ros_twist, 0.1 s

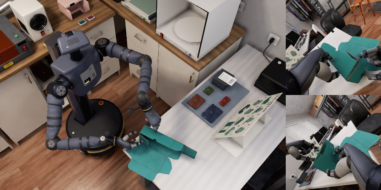R 613 -126 883, 38 93 -2, 93 -38 -2, 36, tips 15 13 124, 15 84 126, 6 44 74, -10 40 66, -21 39 60. L 669 -50 947, 8 -2 -100, -95 31 -8, 24, tips 15 -21 125, 13 -77 126, 6 -43 73, -10 -40 65, -21 -39 59. Base. Camera 1077 -697 2418, -34 46 -82, 82 57 -1

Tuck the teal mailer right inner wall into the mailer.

right_twist: {linear: {x: -0.001, y: 0.004, z: 0.000}, angular: {x: 0.01, y: -0.02, z: 0.03}}
right_gripper: {position: 0.034}
right_thumb: {thumb_x: 0.000, thumb_y: 0.000, thumb_z: 0.000}
right_index: {index_x: 0.000, index_y: 0.000, index_z: 0.000}
right_middle: {middle_x: 0.000, middle_y: 0.000, middle_z: 0.000}
right_ring: {ring_x: 0.000, ring_y: 0.000, ring_z: 0.000}
right_little: {little_x: 0.000, little_y: 0.000, little_z: 0.000}
left_twist: {linear: {x: 0.000, y: 0.000, z: 0.000}, angular: {x: 0.00, y: 0.00, z: 0.00}}
left_gripper: {position: 0.027}
left_thumb: {thumb_x: 0.000, thumb_y: 0.000, thumb_z: 0.000}
left_index: {index_x: 0.000, index_y: 0.000, index_z: 0.000}
left_middle: {middle_x: 0.000, middle_y: 0.000, middle_z: 0.000}
left_ring: {ring_x: 0.000, ring_y: 0.000, ring_z: 0.000}
left_little: {little_x: 0.000, little_y: 0.000, little_z: 0.000}
cmd_vel: {linear: {x: 0.000, y: 0.000}, angular: {z: 0.00}}
